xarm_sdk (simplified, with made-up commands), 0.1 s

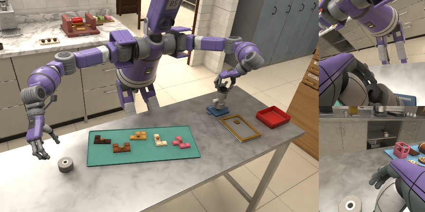R 493 -667 95, 30 35 -88, 76 -65 0, 70, tips 15 4 124, 24 89 126, 7 89 125, -10 40 67. L 479 222 152, 0 -1 -100, 78 62 0, 35, tips 15 -21 124, 24 -71 125, 6 -72 125, -10 -40 66. Base. Camera 1281 -691 833, -68 44 -58, 49 87 8
right.set_servo_cartesian([493.2, -667.0, 94.9, 179.9, -27.8, 49.7])
right.set_gripper_position(618)
right.move_thumb(15.2, 4.3, 124.3)
right.move_index(23.8, 89.1, 125.5)
right.move_middle(6.8, 89.1, 125.3)
right.move_ring(-10.1, 40.2, 66.6)
left.set_servo_cartesian([479.3, 221.6, 152.0, -180.0, 0.4, 128.6])
left.set_gripper_position(311)
left.move_thumb(15.3, -21.5, 123.9)
left.move_index(23.8, -71.5, 125.1)
left.move_middle(6.3, -71.6, 125.4)
left.move_ring(-9.9, -40.0, 66.3)
base.move(0.0, 0.0, 0.0)

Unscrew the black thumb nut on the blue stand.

right.set_servo_cartesian([493.0, -666.8, 94.8, 179.9, -27.9, 49.7])
right.move_thumb(15.3, 4.2, 124.3)
right.move_index(23.8, 89.3, 125.5)
right.move_middle(6.3, 89.8, 125.3)
right.move_ring(-10.4, 40.2, 66.6)
left.set_servo_cartesian([479.3, 221.7, 152.0, -180.4, -0.2, 114.6])
left.set_gripper_position(280)
left.move_thumb(15.3, -23.9, 123.9)
left.move_index(23.8, -68.4, 125.1)
left.move_middle(6.3, -73.0, 125.2)
left.move_ring(-9.9, -40.8, 65.9)
base.move(0.1, 0.1, 0.0)
